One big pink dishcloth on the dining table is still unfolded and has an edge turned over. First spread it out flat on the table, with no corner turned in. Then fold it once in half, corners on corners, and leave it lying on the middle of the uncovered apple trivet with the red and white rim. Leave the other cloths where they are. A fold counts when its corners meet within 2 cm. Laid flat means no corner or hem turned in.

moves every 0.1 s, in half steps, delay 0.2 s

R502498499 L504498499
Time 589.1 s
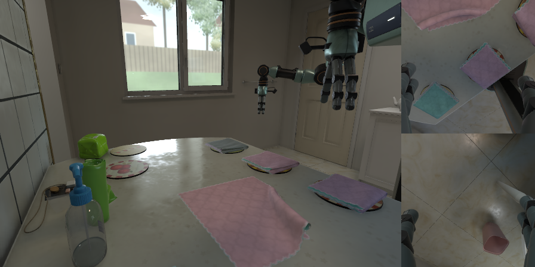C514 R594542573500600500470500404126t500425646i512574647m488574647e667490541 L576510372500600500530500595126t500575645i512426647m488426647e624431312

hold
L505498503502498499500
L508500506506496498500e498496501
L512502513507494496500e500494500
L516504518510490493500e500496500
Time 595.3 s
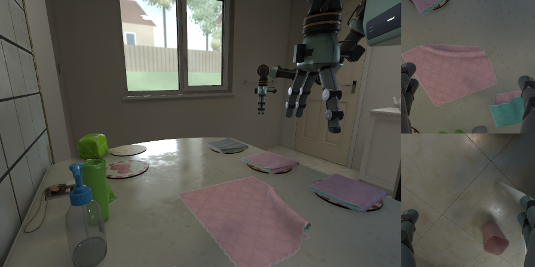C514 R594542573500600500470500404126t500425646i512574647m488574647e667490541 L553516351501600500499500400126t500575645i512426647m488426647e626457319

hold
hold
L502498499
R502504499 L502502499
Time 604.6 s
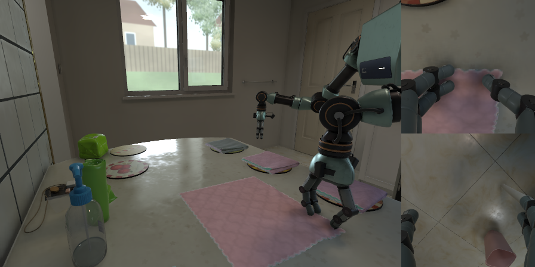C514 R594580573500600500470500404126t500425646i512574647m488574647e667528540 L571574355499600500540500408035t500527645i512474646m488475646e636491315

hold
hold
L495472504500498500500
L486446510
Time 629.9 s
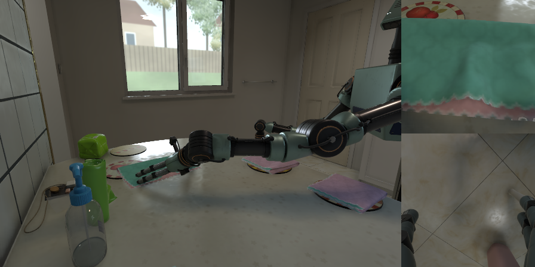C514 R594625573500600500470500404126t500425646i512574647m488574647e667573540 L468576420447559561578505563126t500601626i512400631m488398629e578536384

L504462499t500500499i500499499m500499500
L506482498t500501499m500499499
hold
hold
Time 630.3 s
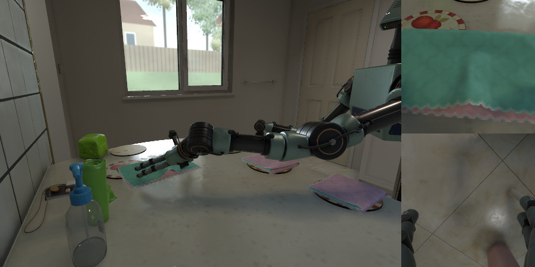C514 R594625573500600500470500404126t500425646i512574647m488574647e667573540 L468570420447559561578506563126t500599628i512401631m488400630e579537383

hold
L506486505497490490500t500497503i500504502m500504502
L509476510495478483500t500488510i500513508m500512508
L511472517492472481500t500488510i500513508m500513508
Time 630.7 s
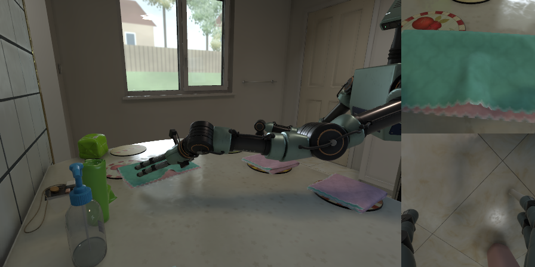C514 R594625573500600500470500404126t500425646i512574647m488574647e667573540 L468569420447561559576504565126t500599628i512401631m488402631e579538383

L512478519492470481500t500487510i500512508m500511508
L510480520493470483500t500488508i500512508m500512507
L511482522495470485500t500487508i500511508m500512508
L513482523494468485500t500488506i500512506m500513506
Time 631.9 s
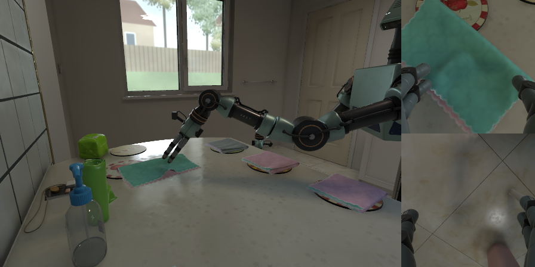C514 R594625573500600500470500404126t500425646i512574647m488574647e667573540 L475561433443582509515500599099t500563646i512448647m488447647e582537407

L519498523494466500500t500491500m500504500
L521500521494466502500t500491500i500503500
L520498519495466504500t500496501i500506500m500505500
L520500519493464504500t500500499i500501500m500501500
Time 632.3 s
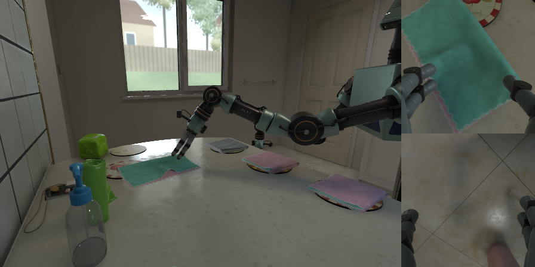C514 R594625573500600500470500404126t500425646i512574647m488574647e667573540 L479561438444582491490504599082t500552646i512452646m488452647e584535416

L521500521493466506500t500501500i500501500m500501500
L521500521494466508500t500491500i500506500m500506500
L520502517494468508500t500497500i500499500m500499500
L514498511495480506500
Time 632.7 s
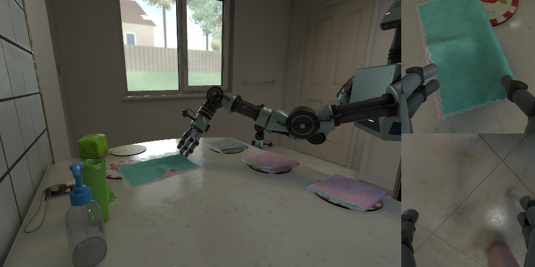C514 R594625573500600500470500404126t500425646i512574647m488574647e667573540 L483561442445579473465507593077t500549646i512455647m488455647e586531423

hold
L503498497
hold
hold
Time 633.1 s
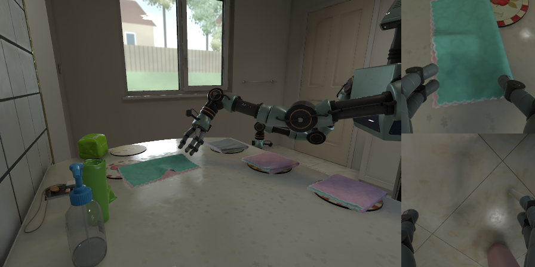C514 R594625573500600500470500404126t500425646i512574647m488574647e667573540 L484561443446577467457508590077t500548645i512454647m488454647e586528426

hold
L503500495
hold
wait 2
L503514497
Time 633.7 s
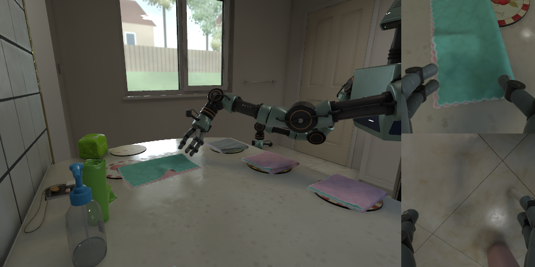C514 R594625573500600500470500404126t500425646i512574647m488574647e667573540 L484562443446577467457508590077t500548645i512454647m488454647e586529426

L501532498
L501542498
L501538498
L503530497498500501500
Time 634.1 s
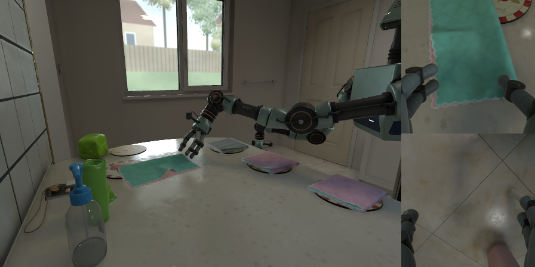C514 R594625573500600500470500404126t500425646i512574647m488574647e667573540 L484566443446577467457508590077t500548645i512454647m488454647e586530425

L503520497
L503516497500500500500
L503512497
L503506497
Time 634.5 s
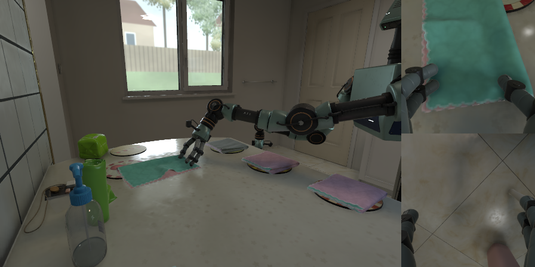C514 R594625573500600500470500404126t500425646i512574647m488574647e667573540 L484572443446577466457509590077t500548645i512454647m488454647e586530425

L503506497
hold
hold
L505506494501502498500t500501500
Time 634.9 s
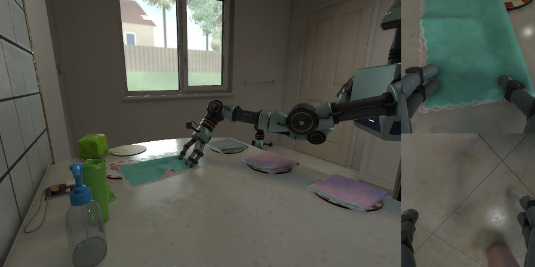C514 R594625573500600500470500404126t500425646i512574647m488574647e667573540 L484573443445576466457509590077t500547645i512454647m488453647e586530425

L511506480505510488500t500502500
L517508466508520479500
L519508457510526476500m500499500
L517508453508530477500t500500501
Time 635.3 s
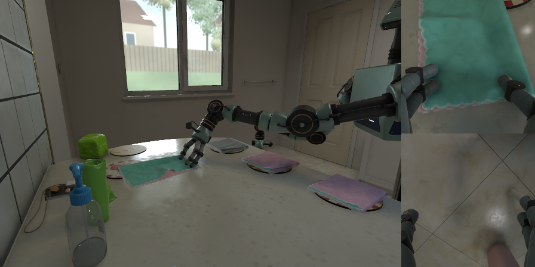C514 R594625573500600500470500404126t500425646i512574647m488574647e667573540 L484573442446578469459508591078t500548645i512454647m488454646e587533424

L514510450504532480500t500499501
L511510451503534482500m500497500
L504510451502536485500
L495510449499536490500t500497500
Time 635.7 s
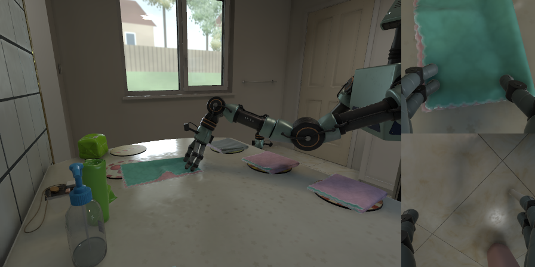C514 R594625573500600500470500404126t500425646i512574647m488574647e667573540 L487573434453587485480507598079t500550646i512454647m488455646e587542415

L488510451499536496500
L480510454498538501500m500497500
L469510459497536505500t500497500
L459510466498534509500m500497501
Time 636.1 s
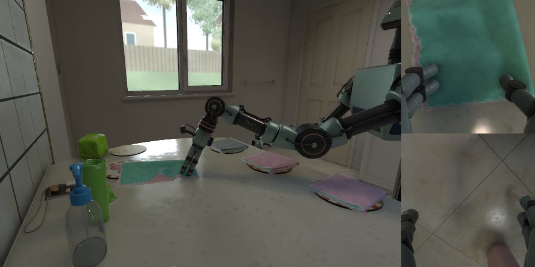C514 R594625573500600500470500404126t500425646i512574647m488574647e667573540 L486573425456590497506506600078t500549645i512454647m488454646e585545406

L451510475500530515500
L447510484503524518500t500498501
L448510494504516522500
L450510500505512526500
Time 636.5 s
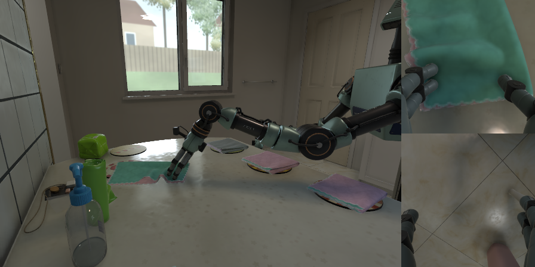C514 R594625573500600500470500404126t500425646i512574647m488574647e667573540 L476573419449586510532507595078t500547645i512453647m488452647e581541397

L470510503503508518500m500501500
Lt500501500m500501500
hold
Lt500502500m500501500
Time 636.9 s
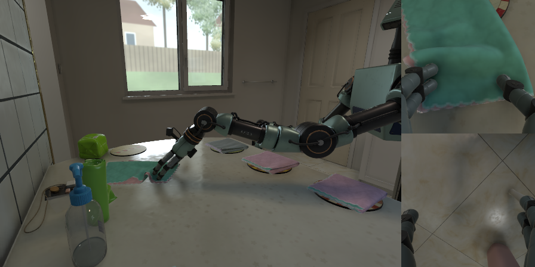C514 R594625573500600500470500404126t500425646i512574647m488574647e667573540 L468573419440578518538508592077t500546646i512453647m488451647e581540396

hold
Lt500502500m500502500
L504508501498498499500t500502500
L517510509495492491500
L533510519493486483500t500502500
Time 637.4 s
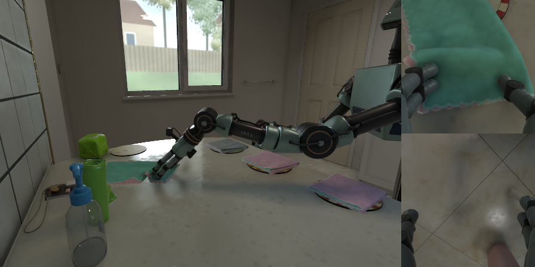C514 R594625573500600500470500404126t500425646i512574647m488574647e667573540 L468573419439577517537509592077t500547646i512453647m488452647e581541396

L543510525494482479500t500503500
L545510524494482479500t500504500
L545510526494484479500m500502499
L543510527494488481500
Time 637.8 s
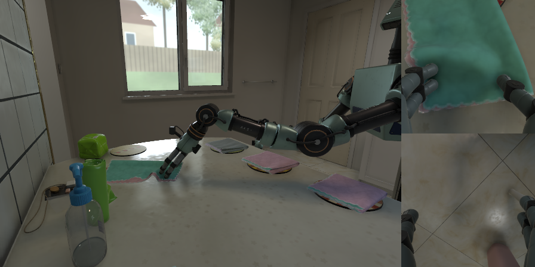C514 R594625573500600500470500405126t500425646i512574647m488574647e667573540 L474573423446584510529508596077t500547645i512453647m488452647e581541399

L543510525496492480500t500504500
L546510520496496480500m500501500
L544510502494508481500
L540510482494520481500m500501501
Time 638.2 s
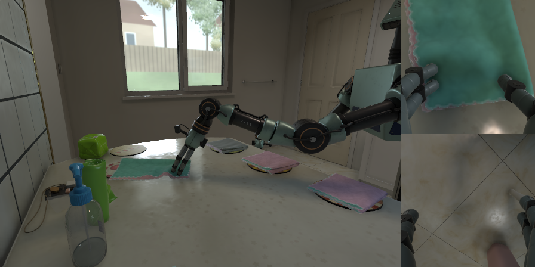C514 R594625573500600500470500404126t500425646i512574647m488574647e667573540 L483573428458591504522506597078t500549645i512453647m488454646e582540406

L527510465495528483500
L512510457497534488500t500500501m500499501
L495510456498536499500
L483510457500534506500t500498501m500497500
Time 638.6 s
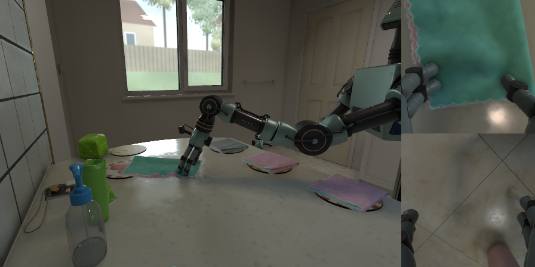C514 R594625573500600500470500405126t500425646i512574647m488574647e667573540 L489573424468594509540505592080t500552645i512453647m488456646e582541401

L471510465503528512500t500497501m500496500
L463510473507520517500t500495501
L459510487508510521500m500496500
L460510497508502521500t500495500m500496500
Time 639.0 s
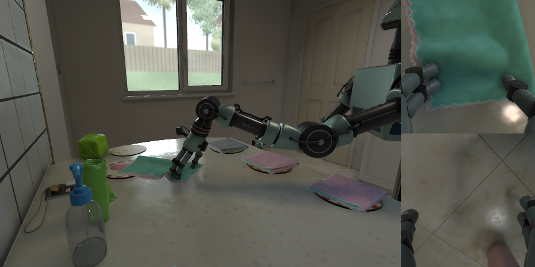C514 R594625573500600500470500404126t500425646i512574647m488574647e667573540 L483573417463591519557506582080t500551646i512453647m488455647e580540394

L473510502506500513500
Lt500496500m500497500
hold
L501508498m500499500
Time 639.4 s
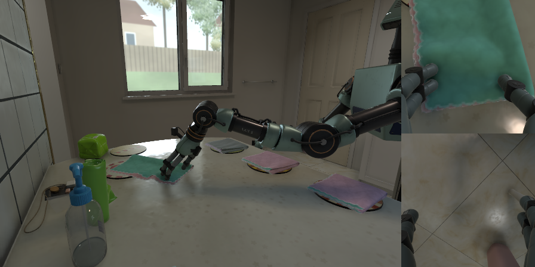C514 R594625573500600500470500404126t500425646i512574647m488574647e667573540 L477573418455586524557507582078t500548646i512453647m488452647e580539392

Lt500498500
L499508498499498502500
L488510501500496506500
L474510505501492512500t500499500m500501500
L469512509505490515500
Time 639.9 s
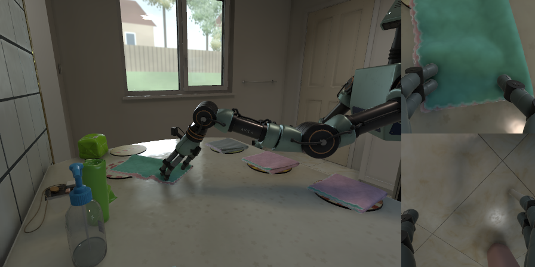C514 R594625573500600500470500404126t500425646i512574647m488574647e667573540 L476573418454585524556507582077t500547645i512453647m488451647e580539393

L469512509507492517500t500501500
L469510509506492519500
L469510509506490519500m500502500
L468510512506490519500t500501501m500502501
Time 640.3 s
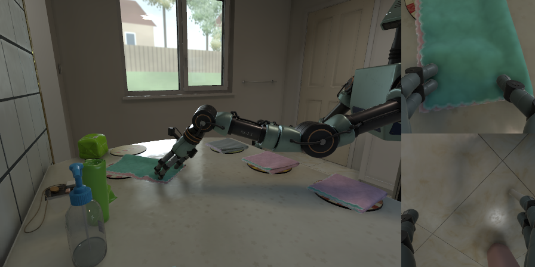C514 R594625573500600500470500404126t500425646i512574647m488574647e667573540 L470573419445580525551509585077t500546645i512453647m488452646e580539393

L468510512506492521500
L470510511506492521500
L470512511506492521500
L470512511506492521500
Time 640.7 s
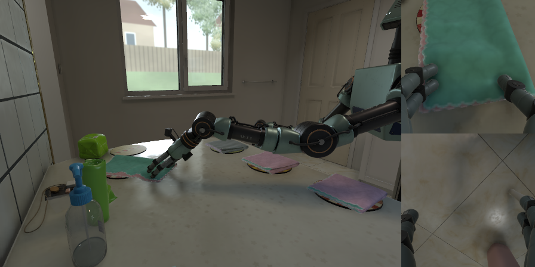C514 R594625573500600500470500404126t500425646i512574647m488574647e667573540 L462573422431568526544510589077t500548646i512453647m488453647e580540395

L474510510504492520500
L485510505501496512500m500500499
L496508501499498504500t500501500
hold
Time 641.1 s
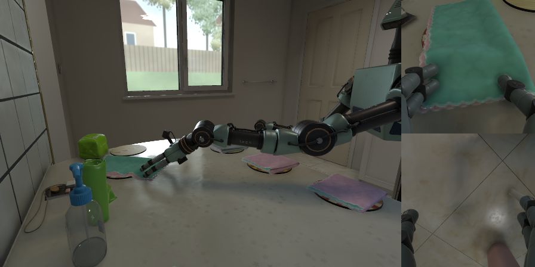C514 R594625573500600500470500404126t500425646i512574647m488574647e667573540 L456573424421557525537512592077t500548646i512453647m488453647e580538397

hold
L510480497498500492500t500506500i500495500m500494500
L522452496495498485500t500516500i500486500m500484500
L539430493494498481500t500521499i500483500m500481500
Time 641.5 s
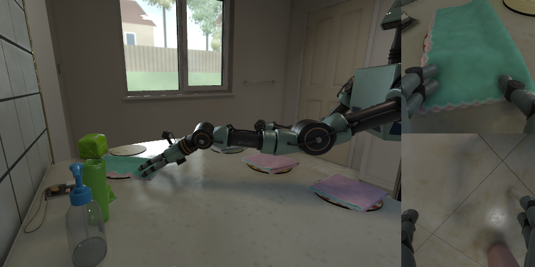C514 R594625573500600500470500404126t500425646i512574647m488574647e667573540 L455573424421556525537511592078t500548646i512453647m488453646e580539397

L558426491496498478500t500513500i500486500m500487500
L567432486495498476500
L569436486495498474500
L571438487495498474500t500499500
